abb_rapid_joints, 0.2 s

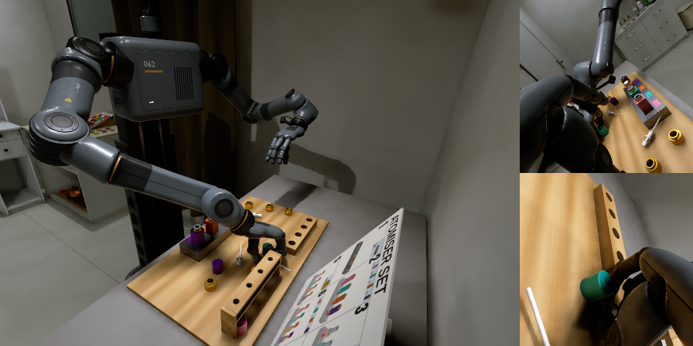R joints 50 42 -81 84 44 -18 1, 625 -58 11, 32 -3 -95, 38 92 10, 1, tips 17 32 107, 25 56 108, 6 44 73, -13 40 64. L joints 0 47 0 120 98 -77 -56, 447 192 181, 5 -34 -94, -12 93 -35, 96, tips 17 13 122, 29 -106 123, 6 -107 125, -18 -107 121. Torso joints 706. Camera 925 -482 493, -58 70 -40, 76 65 4
T_ROB_R: MoveAbsJ [49.7,42.4,-81.3,83.8,43.7,-18.4,0.8], vmax, fine, tool0;
T_ROB_R: g_MoveTo 1.4;
T_ROB_R: Set_thumb [17.4,32.0,106.8];
T_ROB_R: Set_index [24.8,55.7,107.7];
T_ROB_R: Set_middle [5.6,44.2,72.7];
T_ROB_R: Set_ring [-13.1,40.2,64.4];
T_ROB_L: MoveAbsJ [0.2,46.6,-0.2,120.1,98.4,-77.3,-56.2], vmax, fine, tool0;
T_ROB_L: g_MoveTo 96.0;
T_ROB_L: Set_thumb [16.9,12.7,122.0];
T_ROB_L: Set_index [29.1,-106.0,123.5];
T_ROB_L: Set_middle [5.6,-107.0,124.6];
T_ROB_L: Set_ring [-18.0,-107.0,121.0];
Set_torso [705.8];

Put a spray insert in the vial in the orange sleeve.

T_ROB_R: MoveAbsJ [49.8,42.3,-81.3,83.7,43.7,-18.3,0.7], vmax, fine, tool0;
T_ROB_R: g_MoveTo 0.0;
T_ROB_R: Set_thumb [17.4,35.0,106.8];
T_ROB_R: Set_index [24.8,53.7,107.7];
T_ROB_R: Set_middle [5.6,44.2,70.6];
T_ROB_R: Set_ring [-13.2,40.2,61.4];
T_ROB_L: Set_thumb [16.8,12.6,122.0];
T_ROB_L: Set_middle [5.6,-106.9,124.6];
